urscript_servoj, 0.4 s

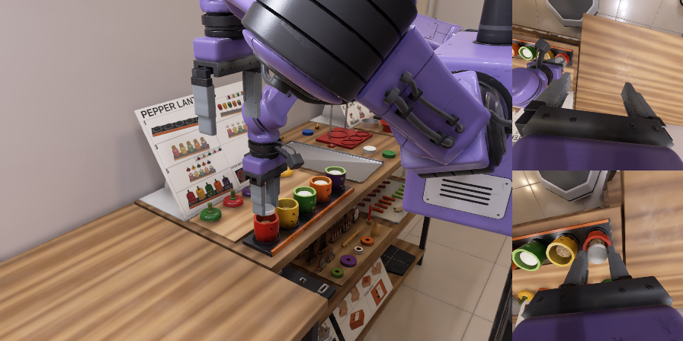R joints 114 -6 56 88 -42 -68 105, 422 88 901, 0 0 -100, 14 99 0, 37. L joints 162 60 44 120 -16 -116 78, 383 260 1153, 0 0 -100, 13 99 0, 94. Torso joints 758. Base. Camera 31 760 1341, 48 -77 -42, -86 -52 -2
servoj([1.9907, -0.1035, 0.9830, 1.5443, -0.7279, -1.1878, 1.8290]) # right
rq_move(154) # right
servoj([2.8240, 1.0553, 0.7756, 2.0935, -0.2724, -2.0163, 1.3659]) # left
rq_move(0) # left
set_torso([0.758])
set_base([0.000, 0.000, 0.0000])

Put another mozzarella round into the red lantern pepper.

servoj([1.9629, -0.1181, 0.9573, 1.5320, -0.7541, -1.1545, 1.8204]) # right
rq_move(162) # right
set_base([0.000, 0.000, 0.0002])
